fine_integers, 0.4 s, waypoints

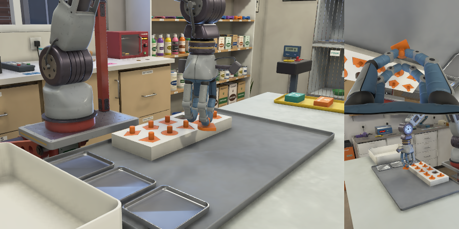R 804 37 95, 0 0 -100, 35 -94 0, 9, tips 19 -12 146, 18 13 146, -18 6 144, -18 -6 144. Base. Camera 1270 -583 318, -64 72 -27, 74 67 1
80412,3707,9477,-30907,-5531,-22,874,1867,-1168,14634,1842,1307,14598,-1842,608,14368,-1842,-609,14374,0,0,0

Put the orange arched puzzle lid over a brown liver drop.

77651,5071,9422,-28540,-12907,47,0,1868,-224,14254,1842,31,14045,-1842,38,14051,-1842,-34,14081,2,12,0
